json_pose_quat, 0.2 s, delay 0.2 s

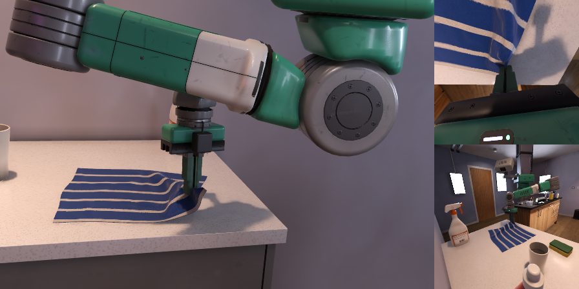R 229 238 965, -6 -3 -100, 67 -74 -1, 2. Base. Camera -661 20 1306, 95 19 -27, 21 -97 7
{"arm": {"position": [0.229, 0.238, 0.965], "rotation": [0.005, 0.932, 0.360, -0.033], "gripper": 0.002}, "base": [0.000, 0.000, 0.000]}

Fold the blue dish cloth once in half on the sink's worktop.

{"arm": {"position": [0.220, 0.274, 1.003], "rotation": [0.016, 0.955, 0.254, -0.151], "gripper": 0.000}}
